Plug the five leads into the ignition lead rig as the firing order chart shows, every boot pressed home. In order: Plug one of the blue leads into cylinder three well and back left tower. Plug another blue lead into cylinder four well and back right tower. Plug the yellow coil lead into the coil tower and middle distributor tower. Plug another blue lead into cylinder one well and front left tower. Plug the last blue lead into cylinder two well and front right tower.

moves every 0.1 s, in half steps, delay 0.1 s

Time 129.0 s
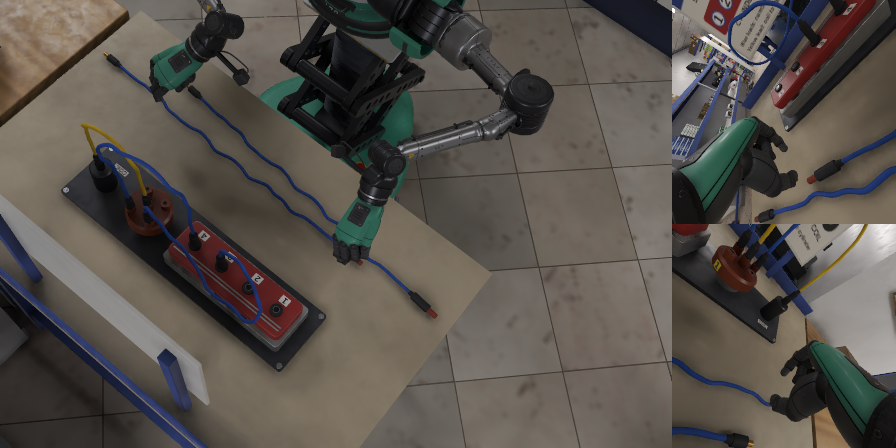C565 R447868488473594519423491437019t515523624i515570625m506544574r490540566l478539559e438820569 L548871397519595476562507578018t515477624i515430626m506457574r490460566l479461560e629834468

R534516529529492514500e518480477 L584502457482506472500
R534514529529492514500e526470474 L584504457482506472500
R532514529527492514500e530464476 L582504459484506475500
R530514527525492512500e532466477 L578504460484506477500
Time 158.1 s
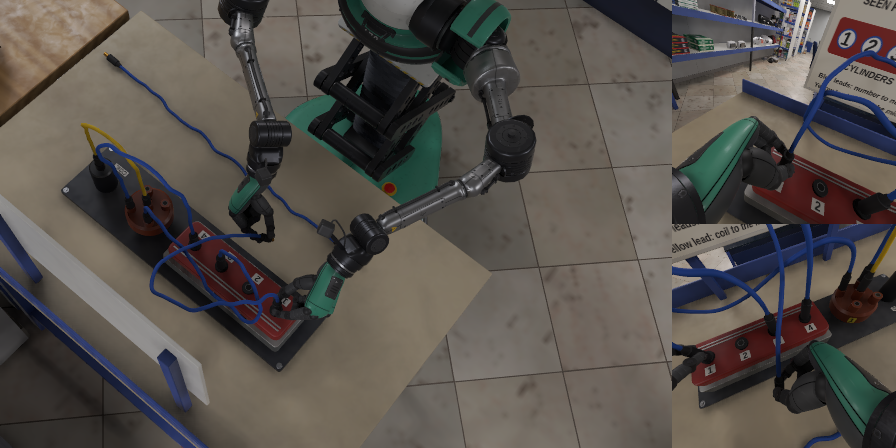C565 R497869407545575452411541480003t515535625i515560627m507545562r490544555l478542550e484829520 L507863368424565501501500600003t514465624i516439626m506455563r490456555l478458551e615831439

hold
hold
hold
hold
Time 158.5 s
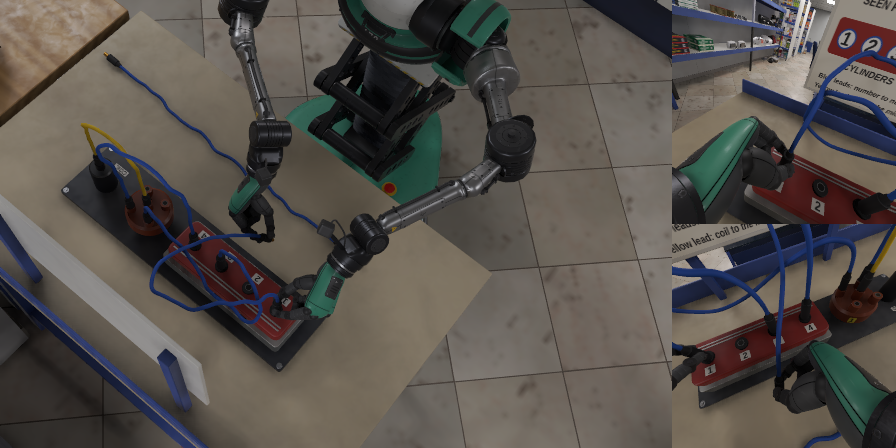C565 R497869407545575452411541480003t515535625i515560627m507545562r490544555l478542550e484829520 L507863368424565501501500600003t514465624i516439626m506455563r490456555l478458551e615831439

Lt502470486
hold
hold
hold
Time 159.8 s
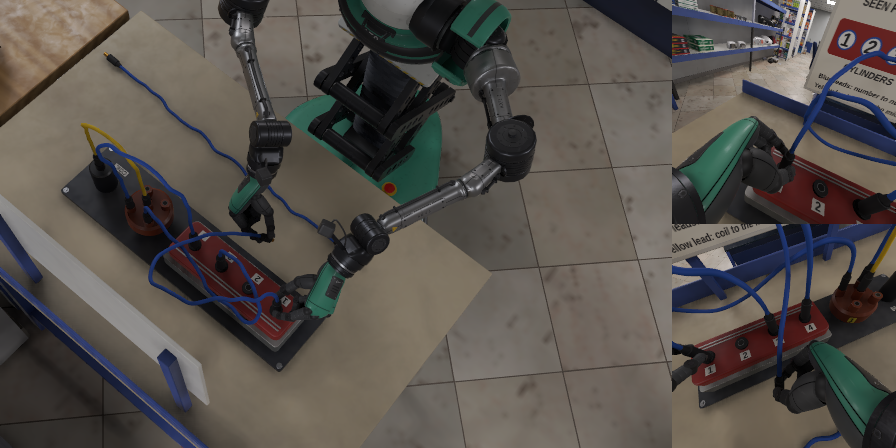C565 R497869407545575452411541480003t515535625i515560627m507545562r490544555l478542550e484829520 L508863368424564501501500600012t514471624i515434625m506455564r490457556l478459551e615831439

Lm500500506r500501504l501501504
R500496500 L504496502r500501506l501501506
R500482500 L524480504m500499503
R500468502 L546466508t500499500r500501504l500501503
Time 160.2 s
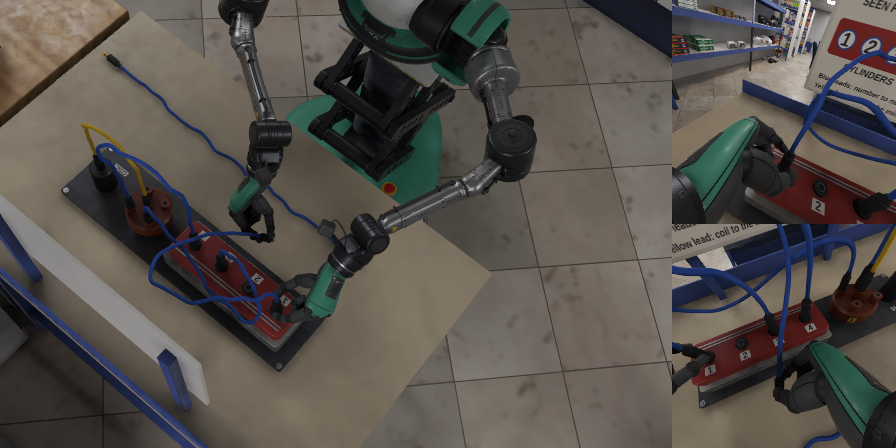C565 R497868407545575452411541480003t515535625i515560627m507545562r490544555l478542550e485828520 L508863368424565501501500600016t515475624i515432626m507456570r490460563l479460557e617830440

R498466506500502502500 L552466524500502500500m500500502
R489472509500504504500 L543478542500504500500m500500502l500500501
R468476519497510508500 L513496555500508502500
R447478530497516512500e473472530 L482508567500512502500m500500501e520500504
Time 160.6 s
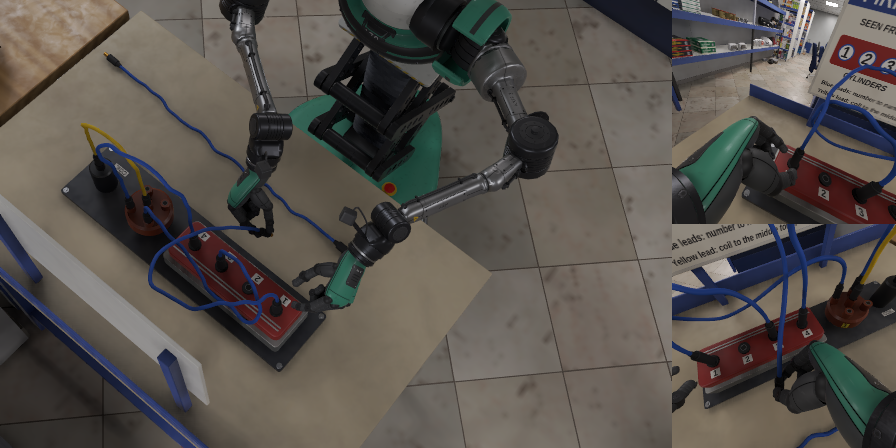C565 R495862408543576451410539482003t515535625i515560627m507545562r490544555l478542550e483825521 L518857374423564502502500600015t515474624i515432626m507456573r490460566l479461559e629830442

R428478540497522516500e469466538 L456518573500516502500m500501501e496496500
R420474547497526518500e469468540 L440518571500518502500
R418472549496528520500e473470540 L434520571502518502500
R418472547496528520500t502520493i504478492 L434520571502518502500
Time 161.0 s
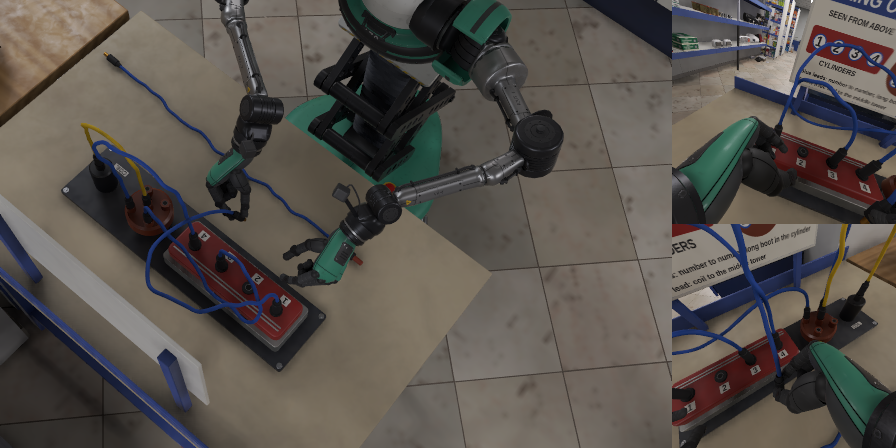C565 R479857417525578442404528497003t515535625i515560627m507545562r490544555l478542550e476818530 L507860389423563510514500599015t515474624i515432626m507456574r490460566l479461560e625830441

R418472547498528520500t502523492i505475490 L434520571502518504500
R418474545498526518500t503526490i505472488 L436520569502518504500e462500495
R421476532497524518500t504529488i506469486 L443518561500516504500
R426484516497520516500t505527489i506471487 L452514550500512502500
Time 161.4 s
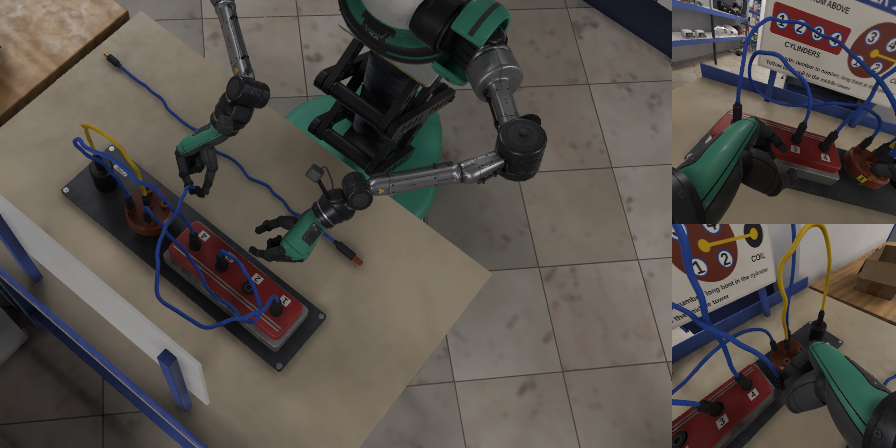C565 R460852426502578438402515516002t513535625i516559627m507545562r490544555l478542550e473815536 L493865404424561521527500596015t515474624i515432626m507456574r490460566l479461560e617830440

R440496497493514513500t505529488i505470486 L467512531500508502500
R457510484489508513500t504522492i504477491e502506494 L481510512500506502500
R477522486483504517500t505523491i505476490 L488510501
R493526493480500518500t506526490i503473488 L492510495
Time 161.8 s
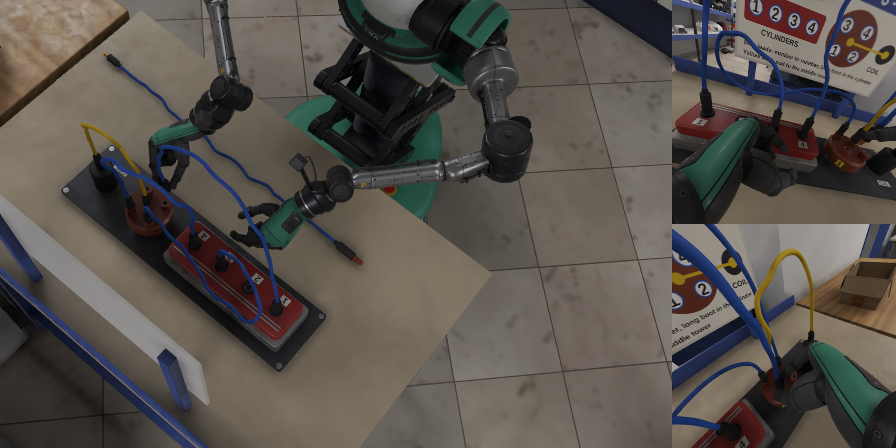C565 R448852425488573433403506524002t513535624i519559627m507545562r490544555l478542550e472816535 L486867410424560526532500595015t515474624i515432626m507456574r490460566l479461560e613832439

R498526500483500515500t507524490i503475489 L495506494
R500516500487500509500t505517494i503483494 L496504496
R502508500
hold
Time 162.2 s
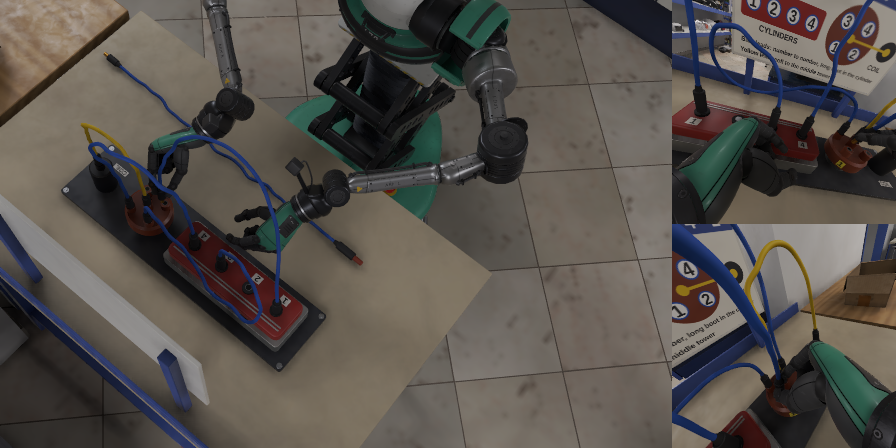C565 R447856424482564425403500523003t514534625i516559627m507545562r490544555l478542550e470818537 L485869409424560526532500595015t515474624i515432626m507456574r490460566l479461560e611832439

Rt504518494
hold
hold
hold
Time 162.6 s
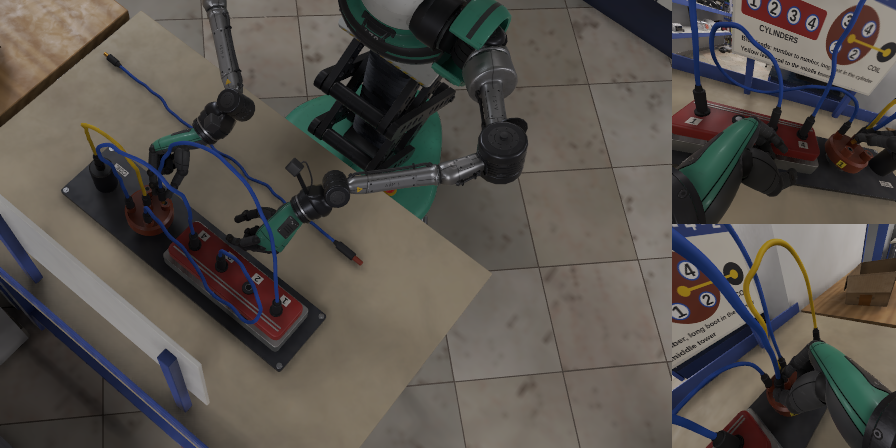C565 R447856424482564425403500523003t515534625i516559627m507545562r490544555l478542550e470818537 L485869409424560526532501595015t515474624i515432626m507456574r490460566l479461560e611832439

hold
hold
hold
hold
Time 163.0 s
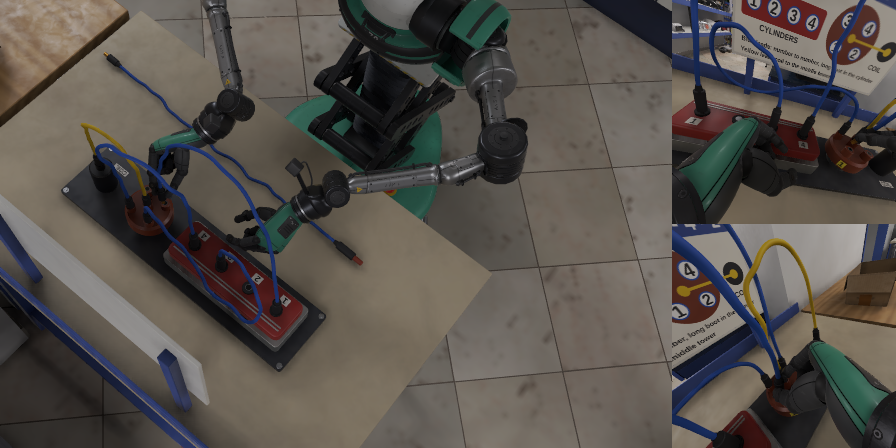C565 R447856424482564425403500523003t515534625i516559627m507545562r490544555l478542550e470818537 L485869409424560526532501595015t515474624i515432626m507456574r490460566l479461560e611832439

hold
hold
hold
R502500500502500500500
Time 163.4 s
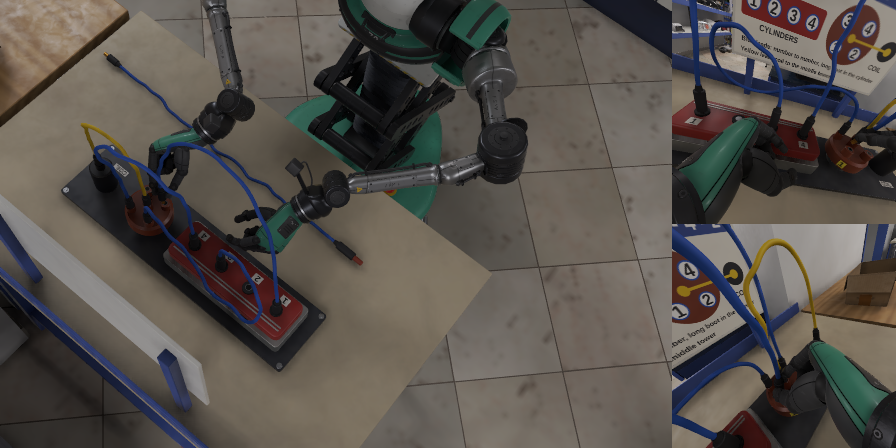C565 R447856424482564425403500523003t515534625i516559627m507545562r490544555l478542550e470818537 L485869409424560526532501595015t515474624i515432626m507456574r490460566l479461560e611832439

R504502498514500503500
R506504499524500506500
R506504497526500506500
R504504498522500506500
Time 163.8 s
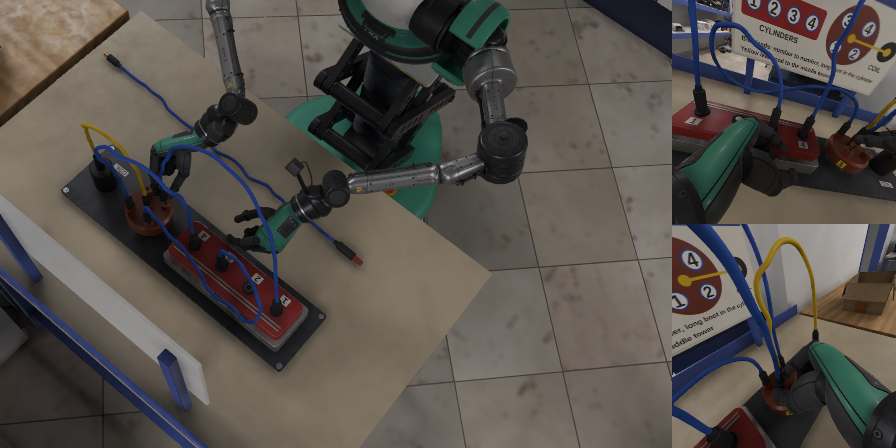C565 R448857424480573435403494523003t515534625i516559627m507545562r490544555l478542550e474818533 L485869409424560526532501595015t515474624i515432626m507456574r490460566l479461560e611832439

R502502500514500503500
hold
hold
hold
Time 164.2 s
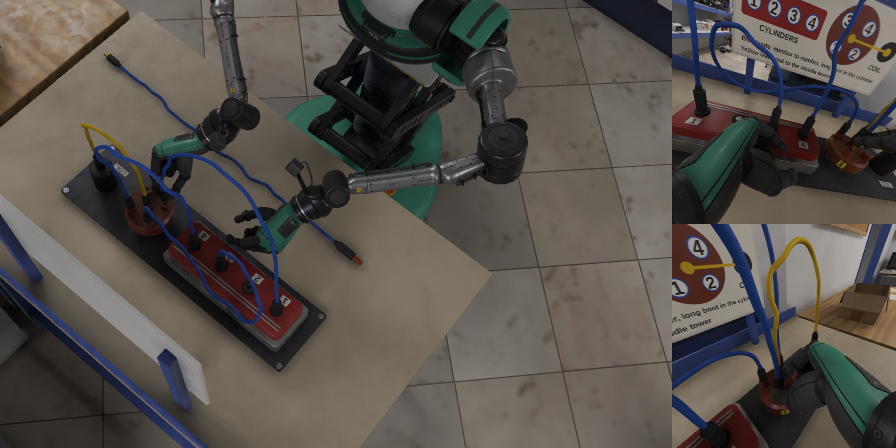C565 R448858424479577439403491523003t515534625i516559627m507545562r490544555l478542550e475818531 L485869409424560526532501595015t515474624i515432626m507456574r490460566l479461560e611832439

hold
hold
hold
hold
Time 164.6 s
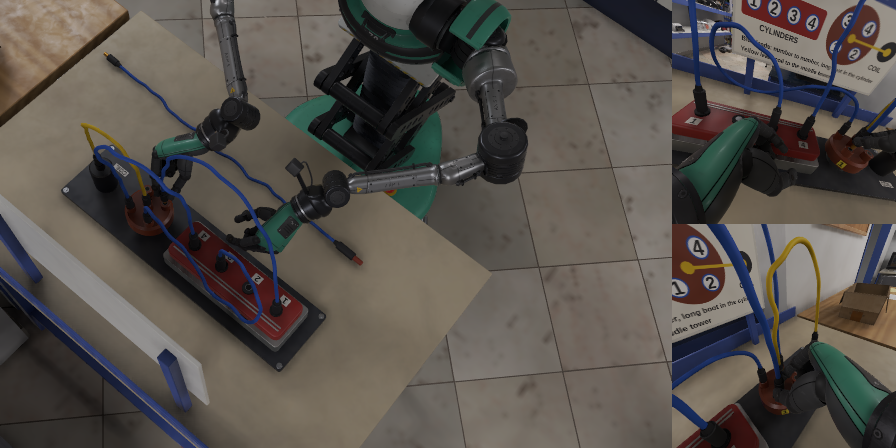C565 R448858424479577439403491523003t515534625i516559627m507545562r490544555l478542550e475818531 L485869409424560526532501595015t515474624i515432626m507456574r490460566l479461560e611832439

hold
hold
hold
hold
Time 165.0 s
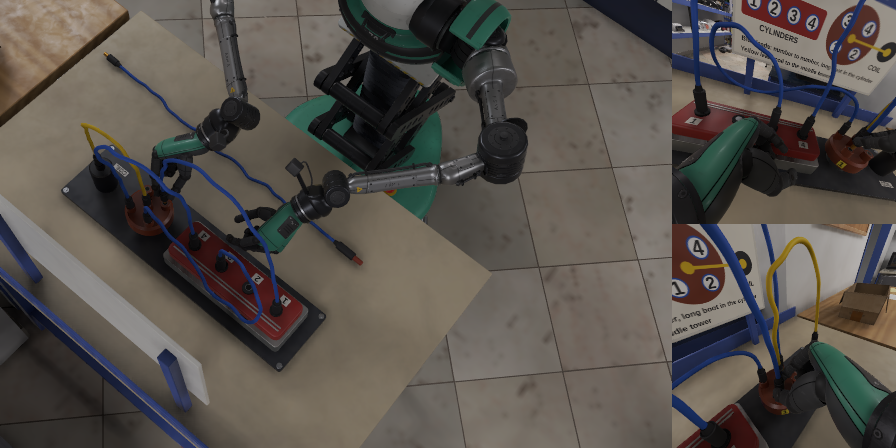C565 R448858424479577439403491523003t515534625i516559627m507545562r490544555l478542550e475818531 L485869409424560526532501595015t515474624i515432626m507456574r490460566l479461560e611832439

hold
hold
hold
Rt504519494
